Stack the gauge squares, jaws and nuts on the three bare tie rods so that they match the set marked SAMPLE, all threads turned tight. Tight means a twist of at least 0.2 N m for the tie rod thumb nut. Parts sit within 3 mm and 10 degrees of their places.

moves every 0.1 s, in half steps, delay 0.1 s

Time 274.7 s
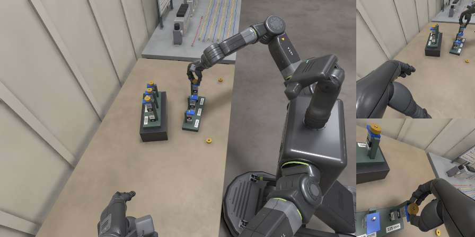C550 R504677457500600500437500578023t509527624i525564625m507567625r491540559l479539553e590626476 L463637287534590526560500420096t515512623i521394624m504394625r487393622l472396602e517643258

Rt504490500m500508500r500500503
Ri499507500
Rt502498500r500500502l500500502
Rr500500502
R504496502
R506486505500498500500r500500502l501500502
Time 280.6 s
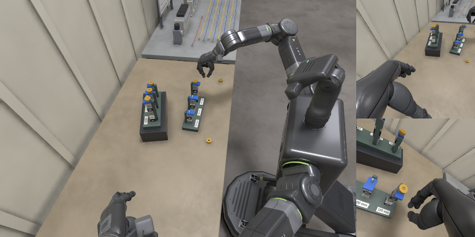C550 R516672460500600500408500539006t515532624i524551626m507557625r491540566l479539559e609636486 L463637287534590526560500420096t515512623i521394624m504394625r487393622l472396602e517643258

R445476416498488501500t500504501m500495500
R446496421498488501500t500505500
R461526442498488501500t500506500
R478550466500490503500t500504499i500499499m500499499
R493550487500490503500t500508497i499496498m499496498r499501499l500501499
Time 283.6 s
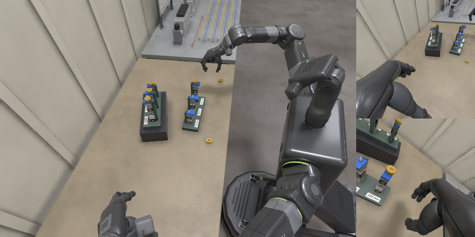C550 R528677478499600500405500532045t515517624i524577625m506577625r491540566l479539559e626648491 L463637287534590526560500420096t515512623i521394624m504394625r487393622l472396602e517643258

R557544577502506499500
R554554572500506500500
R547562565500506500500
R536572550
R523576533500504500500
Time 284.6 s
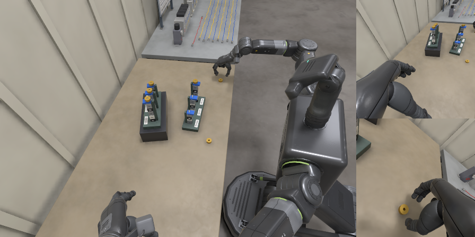C550 R546706503500600500408500539045t515517624i524577625m506577625r491540566l479539559e647666489 L463637287534590525560500420096t515512623i521394624m504394625r487393622l472396602e517643258

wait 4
R499498498
hold
hold
hold
R500518497500502500500t500505500i500495500m500495500
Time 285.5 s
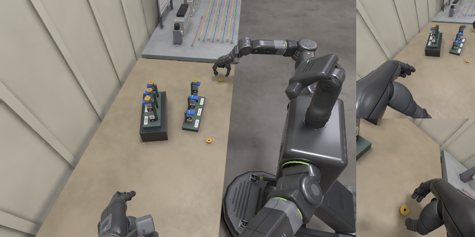C550 R546706502500600500408500539045t515517624i524577625m506577625r491540566l479539559e646666489 L463637287534590526560500420096t515512623i521394624m504394625r487393622l472396602e517643258

R498536494
R499546496t500505500i500495500m500495500
R500542497t500504500i500495500m500495500
R502526499t500504500i500495500m500495500
Rt500504500i500495500m500495500
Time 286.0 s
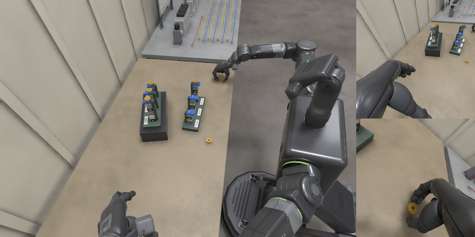C550 R545716502500600500408501540032t515523624i524570625m506570625r491540566l479539559e646667489 L463637287534590525560500420096t515512623i521394624m504394625r487393622l472396602e517643258

Rt500504500i500495500m500495500
Rt500504500i500495500m500495500
Rt500504500i500495500m500495500
Rt500505500i500494500m500495500
Rt500503499i500498499m500499499
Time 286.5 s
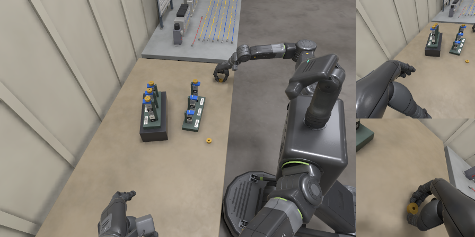C550 R545716502500600500408500540021t515527625i524563626m506563626r491540566l479539559e646667489 L463637287534590526560500420096t515512623i521394624m504394625r487393622l472396602e517643258

R502496499t501509497i499497498m500497498r499501499l500500499
R502484499t501515496i499495498m500495497r500500497l500500497
R499464496500498500500i499493498m499494497
R491442484500496500500r500500497
R481426470500496500500i498492498m499493498r500500497l501500498
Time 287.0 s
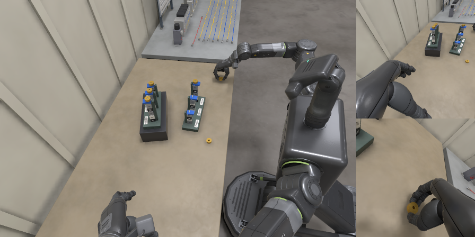C550 R545711501500600500408500539019t515529624i524563625m506563625r491540563l479539557e646666489 L463637287534590525560500420096t515512623i521394624m504394625r487393622l472396602e517643258

R467420454500496500500t502513496m500494498l501501498e464468508
R459422443500494500500r500500497l501501498e454456508 Le503498498
R456428435r500500497l500500498e446452507
R454432432500496500500e441448503
R452436429500494500500i499491497r500501498l500500498e438446500
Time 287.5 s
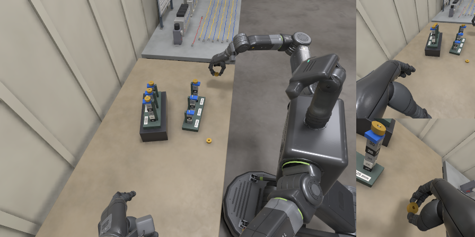C550 R535691487500600500406500535019t515529624i523563626m506562625r491540559l479540554e636657491 L463637287534590525560500420096t515512623i521394624m504394625r487393622l472396602e517643258

R452440429
R450444427500496500500
R449444426500494500500r499501499l500501499
R447446422
R447450422498496501500e429446472
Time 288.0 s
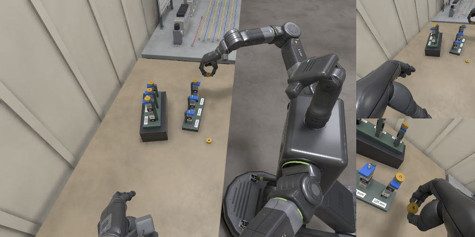C550 R520676467501600500405501531018t515529624i524563625m506562625r490541557l479541552e618643490 L463637287534590525560500420096t515512623i521394624m504394625r487393622l472396602e517643258

R447456420498494501500r500501499l500501499e430448467
R447462420e427454464
R445476419501496502500e424460459
R447494422501496502500
R461526442498496501500
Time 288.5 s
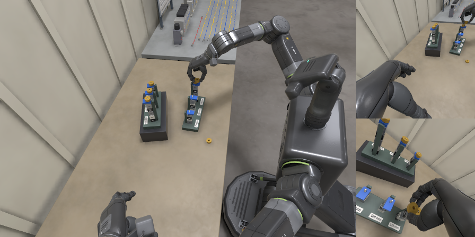C550 R504667445501600501404500527018t515529624i524563625m506562625r490542556l478542551e597630481 L463637287534590526560500420096t515512623i521394624m504394625r487393622l472396602e518643258

R478550466498494501500
R493550487
R500534497
R503516500501498502500
R503504500
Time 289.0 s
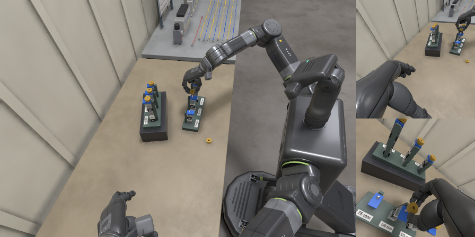C550 R500677438500600500403500524018t515529624i524563625m506562625r490542556l478542551e589631478 L463637287534590525560500420096t515512623i521394624m504394625r487393622l472396602e517643258

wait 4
R504498502
hold
R504498502
hold
hold
R503504500
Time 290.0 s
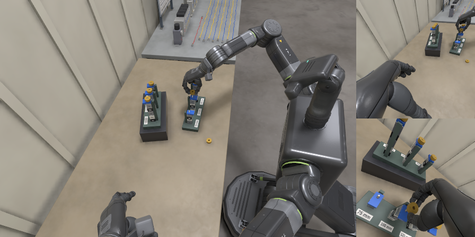C550 R500678438500600501403500523018t515529624i524563625m506562625r490542556l478542551e589632478 L463637287534590526560500420096t515512623i521394624m504394625r487393622l472396602e517643258

R501510502
R502516503
R502518503
R503512500
hold
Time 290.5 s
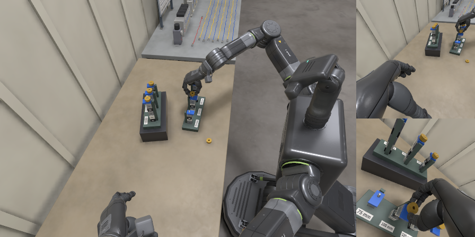C550 R500681438500600501403500523018t515529624i524563625m506562625r490542556l478542551e589633479 L463637287534590526560500420096t515512623i521394624m504394625r487393622l472396602e517643258

hold
hold
R503502500
R503506500500504500500
R502504503500524500500e491484487
R503500500500544500500
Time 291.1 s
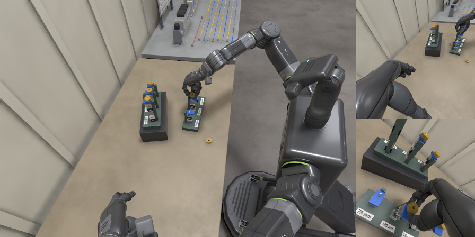C550 R499683438500600501403500524018t515529624i524563625m506562625r490542556l478542551e588634479 L463637287534590526560500420096t515512623i521394624m504394625r487393622l472396602e517643258

R503498500500560500500
R503498500500568500500
R503498500500566500500
R503498500500556500500
R504498502500534500500
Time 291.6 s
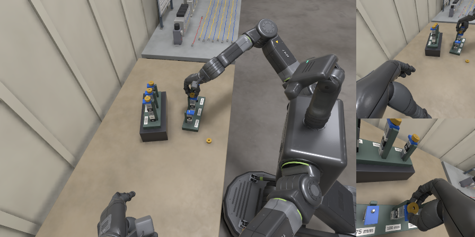C550 R499683438500600500429500570018t514529624i524562625m506562625r490542556l478542551e580627470 L463637287534590526560500420096t515512623i521394624m504394625r487393622l472396602e517643258

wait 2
Rt501508498i499495498m500497499r500501500
Rt500503500i500498500m500499500
Rt500499500i500501500m500501500r500499500
Rt500499500i500501500m500501500r500499500
Rt500498500i500502500m500502500
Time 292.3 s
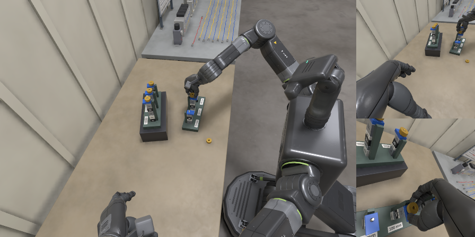C550 R500683438500600500440500580021t514527624i524564625m506563625r490542556l478542551e577626467 L463637287534590526560500420096t515512623i521394624m504394625r487393622l472396602e517643258

Rt500498500i500502500m500503500
Rt500495500i500507500m500507500r500500501l500499501
Rr500499504
Rt501497500l501498505
Ri499501500m500502500r500499507l500499503
R499498496t501500500l501498506
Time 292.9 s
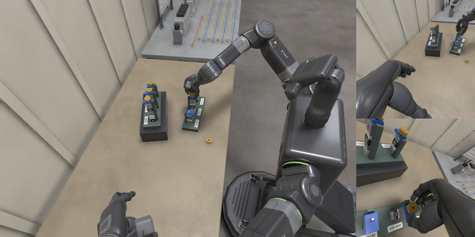C550 R500683438500600500440500580033t514522624i524571625m506570625r490541559l478541553e577626467 L463637287534590526560500420096t515512623i521394624m504394625r487393622l472396602e517643258

R488496469l500499504e477488472
R486494453r500500502l501499504
R529492496500498500500r500500502
R573496551500494500500
R549500576498492501500m499492498
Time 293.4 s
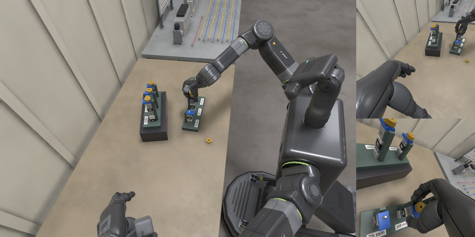C550 R499682433500600500439500580037t515522624i523571625m507578626r490540565l479539559e576624465 L462637286534590526560500420096t515512623i521394624m504394625r487393622l472396602e518643258

R495500562499494498500m500496499
R437500501499494498500m500499500
R414500438500492500500
R459500421503492500500
R521498443501494502500t508509500m500501500e497484485
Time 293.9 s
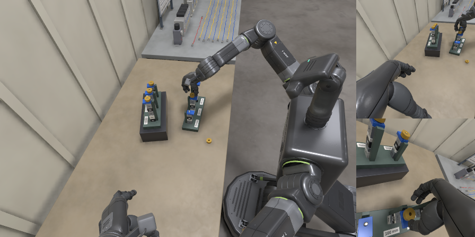C550 R495682439501600499434501575041t508515624i523571625m506571625r490540566l479539560e575627467 L463637287534591525560500420096t515512623i521394624m504394625r487393622l472396602e517643258

R573496509500494503500t502503500e553486533
R588496572498492501500t500501500
R545500583499494498500m499495499
R484500556499494498500m500496499
R433498489502492499500m500499500
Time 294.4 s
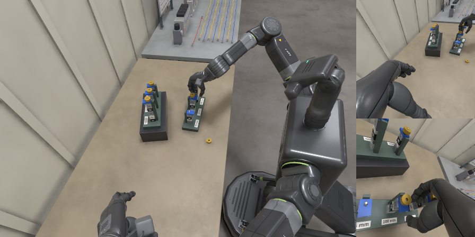C550 R505682442500600500429500570034t515523624i524572626m506572625r490540566l479539560e586627474 L463636287534591525560500420096t515512623i521394624m504394625r487393622l472396602e518643257

R420500429502492499500
R468500417500494500500t501500500
R528496446500494503500t510509500
R573496516500492503500t502503500e556494536
R580496578500492503500t500501500e588510565
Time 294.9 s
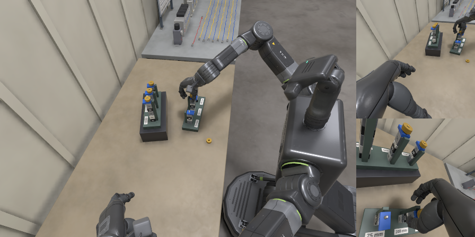C550 R496683431501600500424501565034t515522624i523571625m506571625r490540566l479539560e576626467 L462638286534590526560500420096t515512623i521394624m504394625r487393622l472396602e517643258

R534500589499494498500e558518547
R478502555499494498500m499496499
R434500481502494499500m500499500
R430500420502492499500
R479498416500492500500
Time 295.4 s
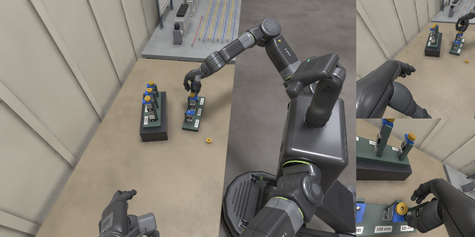C550 R498683443500600500420500560034t513522624i523571625m506571625r490540566l479539560e583629473 L463636287534591525560500420096t515512623i521394624m504394625r487393622l472396602e517643258

R534496451500494503500t510509500
R572496525500494503500t502502500
R570496585498494501500e586516562
R525502590499494498500
R470502551500494497500m499496499
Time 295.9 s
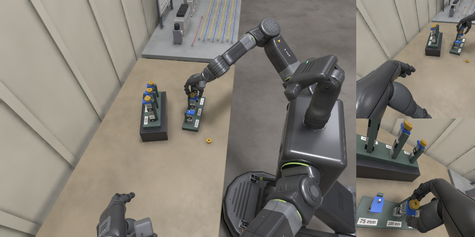C550 R504682438499600500416499554038t515523624i525577626m507575626r490540566l479539560e588629476 L463637286534590526560500420096t515512623i521394624m504394625r487393622l472396602e518643257

R438500475502492499500m500499500
R438498414500492500500
R490498414500494500500
R539496452501494502500t509509500e510484497
R568496533500492503500t502502500e562500539
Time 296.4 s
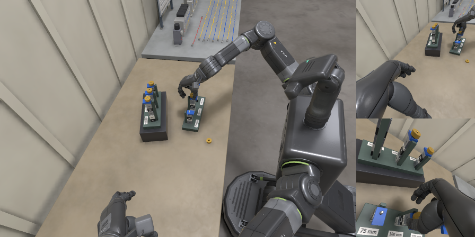C550 R495683432501600500412501548036t513520625i523571625m506571625r490540566l479539560e579629471 L462637287534590526560500420096t515512623i521394624m504394625r487393622l472396602e517643258

R560496595498492501500
R516502594499494498500t499500500
R465504547499494498500m499496499
R440498467502494499500m500499500
R448498407502494499500
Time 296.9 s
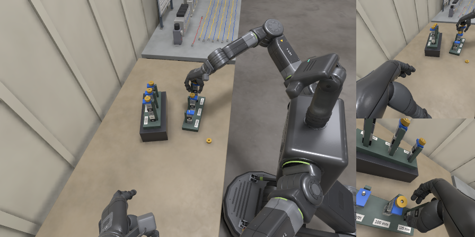C550 R501683446500600499409500541034t515522625i523571625m506571626r490540566l479539560e590633479 L464636288534591525560500420096t515512623i521394624m504394625r487393622l472396602e518643257

R499498412501492502500e468480469
R544496459500492503500t509508500e520486503
R565496539498494501500t502502500e563508541
R551498599498494501500e580528556
R503502594500494500500
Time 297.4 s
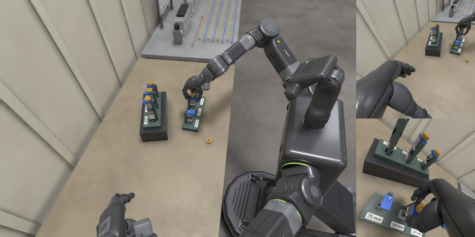C550 R502682433500600500406500534036t516522625i523571625m508576627r490540566l479539560e587630477 L463637286534590526560500420096t515512623i521394624m504394625r487393622l472396602e518643257

R460504544500494497500m499496499
R445500461502492499500
R461498400500492500500m500500499
R509496413501494502500
R549496462501494502500t508509500m500501500e521488505
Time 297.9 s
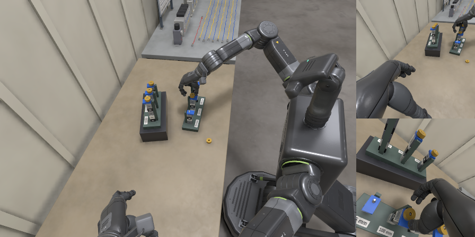C550 R495683436501600500404501528041t508515625i523571625m506571625r490540566l479539560e583632476 L463637287534590525560500420096t515512623i521394624m504394625r487393622l472396602e517643258

R560498546498494501500t502503499e565510539
R539498603498492501500t500501500e576530551
R493502593499494498500e530524525
R456502541499494498500m499496499
R450498454502492499500m500499500
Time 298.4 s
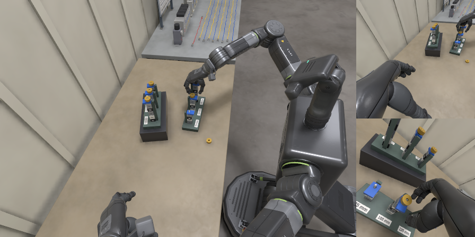C550 R502683445500600499402500521035t515523625i524572626m506572626r490540566l479539560e594635482 L463636287534591525560500420096t515512623i521394624m504394625r487393622l472396602e517643257

R471498398503492500500
R518496416501494502500
R554496469500494503500t509508499
R554498552498494501500t502502499
R528498605497492500500e566526541
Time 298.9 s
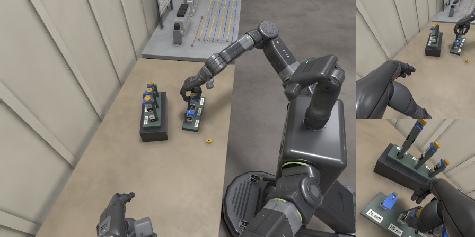C550 R500683430500600501401500514034t515522625i523571625m506571625r490540566l479539560e587633478 L462637286534590526560500420096t515512623i521394624m504394625r487393622l472396602e518643258

R483502593499494498500e523520518
R451502535500494500500m499496499
R454498449502494499500
R484496396502494499500
R529496417501492502500
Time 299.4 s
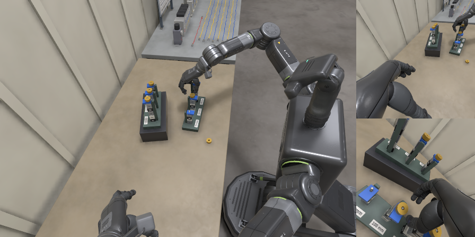C550 R496683441501600500400501507034t514522624i523571625m506571625r490540566l479539560e588636480 L463637288534591525560500420096t515512623i521394624m504394625r487393622l472396602e517643258

R557494474500492503500t508508500
R548498557498494501500t501502500e560516536
R515500607498494501500e554528535
R474502590500494497500e509522513
R450504530500494497500e461506486
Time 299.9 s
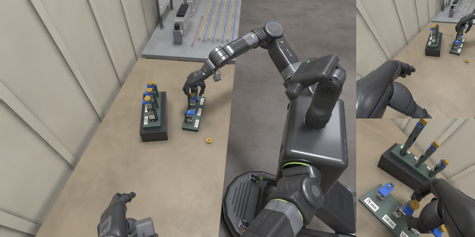C550 R502682440499600500400499499039t515522624i525577626m506575626r490540566l479539560e595637483 L463637286534590526560500420096t515512623i521394624m504394625r487393622l472396602e518643257

R460498445500494500500e447484471
R496496395501494502500
R539496423501492502500
R560496477500492503500t510508500
R541498561498494501500t502503500
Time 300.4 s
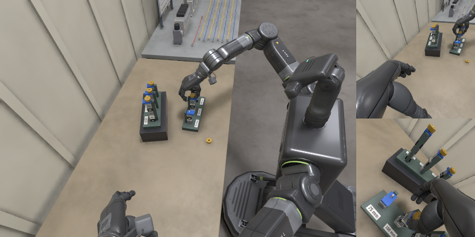C550 R499683431500600500400500493036t513520624i523571625m506571625r490540566l479539560e587635480 L463637287534590526560500420096t515512623i521394624m504394625r487393622l472396602e518643258

R506498604499494498500t501501500
R484504563500498497500
R482506488t500499500e475488486
R489498464i500495499
R498494480501500502500i500498500
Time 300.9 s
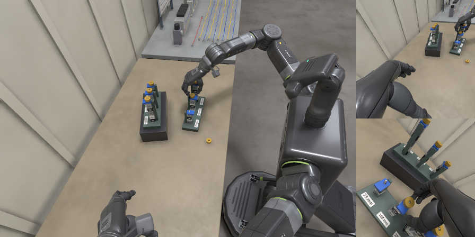C550 R500684440501600499401501489034t515523624i523572626m506571625r490540566l479539560e593639483 L463637288534591525560500420096t515512623i521394624m504394625r487393622l472396602e517643258

Ri501500500
Ri500501500
hold
hold
hold
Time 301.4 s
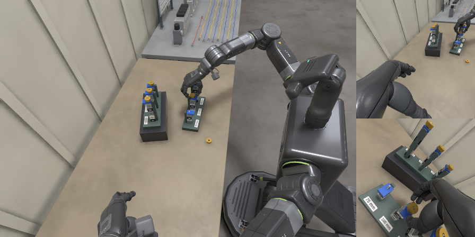C550 R500683438500600500401500488034t515522624i524571625m506571625r490540566l479539560e591638482 L463637287534590526560500420096t515512623i521394624m504394625r487393622l472396602e518643257

R501500502
hold
hold
hold
R503496500t500504500i500496500m500495500
R503496498
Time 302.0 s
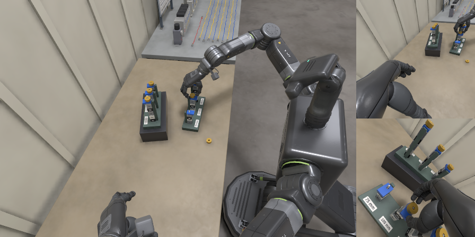C550 R499683438500600500401500488034t515522624i524571625m506571625r490540566l479539560e591638482 L463637287534590526560500420096t515512623i521394624m504394625r487393622l472396602e518643257

Rt500504500i500496500m500495500
Rt500504500i500496500m500495500
Ri500496500m500495500
R504498502500504500500t499504500i500496500m500495500
R504498502500522500500t499499500i500496500m500500499
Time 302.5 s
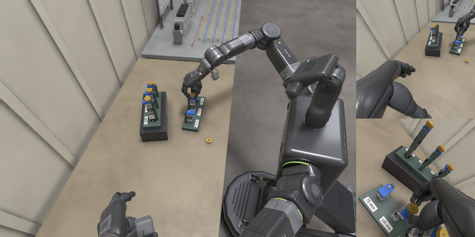C550 R499683437500600500401500488022t516527624i524565625m506565626r490540566l479539560e591638482 L463637287534590526560500420096t515512623i521394624m504394625r487393622l472396602e518643257

R503500500500544500500t499500500i500499500m500498499
R503498500500554500500t501508498i499497499m500494497r500500499l500501499
R503498500500556500500t502517495i499493497m500490496r500500497l500500498
R501498502500556500500t502523493i498490497m500487495l501500497
R501498502500556500500t503521493i498490497r500500497l501500497e470468465
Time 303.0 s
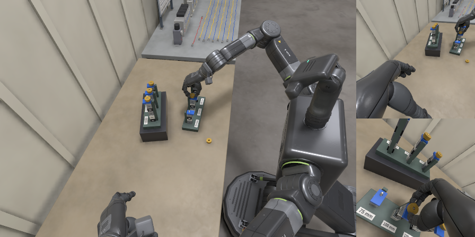C550 R499683437500600500403500526019t514529624i524562625m506564625r490540565l479539559e588633478 L463637287534590526560500420096t515512623i521394624m504394625r487393622l472396602e518643257

R501498502500554500500t505521493i498491497m499487495r500500497
R501498502502556499500l500500497
R502496503502556499500t507521493r500500497
R504498502500556500500
R504498502500556500500i499494498m499486494r500500497l500501498
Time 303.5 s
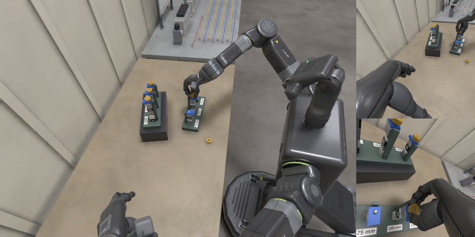C550 R499683437500600500429500571017t513530624i524560624m507564626r491540560l479539554e579626469 L463637287534590526560500420096t515512623i521394624m504394625r487393622l472396602e518643258

R504498502500552500500
R504498502500532500500e479488471
R507498503500512500500m499485494r499501499l500501499
hold
hold
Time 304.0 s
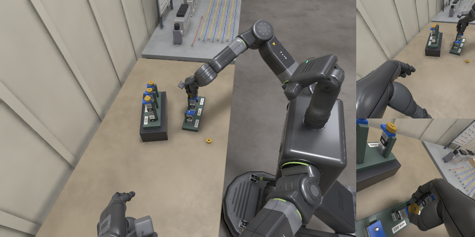C550 R499683437499600500458500591017t514530624i524560624m507565626r491540558l479540552e573623462 L463637287534590526560500420096t515512623i521394624m504394625r487393622l472396602e518643257

Rt504516495i499496498m499488495r500501499
Rt501505499i500499500m500496499r501500500
Rt500499500i500501500m500501500
R504498502t500499500i500501500m500501500r500499500
R504498502t500498500i499501500m500502500
Rt500498500i500502500m500502500
Rt500495500i500506500m500505500r500500502l500499501
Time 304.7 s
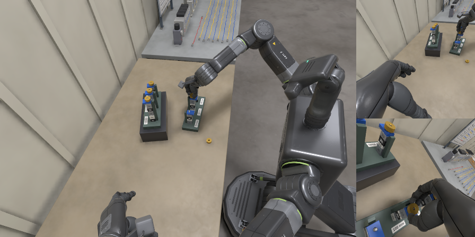C550 R499683438500600500458500591022t514528624i524562625m507566626r491540557l479541552e573623462 L463637287534590526560500420096t515512623i521394624m504394625r487393622l472396602e518643258

Rt501495500i500508500m499504499r500500504l501498503
Rt501497500r500499504l500499505
Rr499501505
R503498500500496500500l500499503
R503498500500474500500m500499500r500501503l500500502
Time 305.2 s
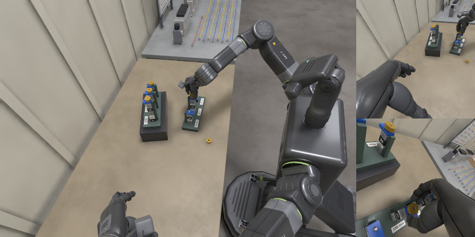C550 R499683437500600500458500591033t514523624i524570625m506571625r490540562l478539556e573623462 L463637287534590526560500420096t515512623i521394624m504394625r487393622l472396602e517643258

R504498502500450500500r500500502
R505498504500428500500r500500502l501500502
R506498501500412500500
R506498501498404501500r500500501
R503498500498404501500
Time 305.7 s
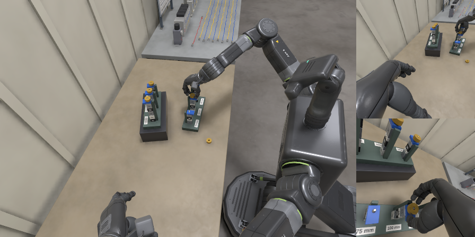C550 R499683437501600500419500558032t514523624i524571625m506570625r490541565l479539559e582627472 L463637287534590526560500420096t515512623i521394624m504394625r487393622l472396602e517643258

R504498502498410501500e536544540
R504498502498422501500
R501496502498452501500
hold
hold
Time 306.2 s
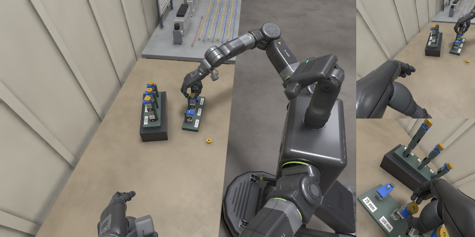C550 R500683438500600500401500489032t514523624i524571625m506570625r490540566l479539559e591638482 L463637287534590526560500420096t515512623i521394624m504394625r487393622l472396602e517643258

hold
hold
hold
R506500501
hold
R503498500
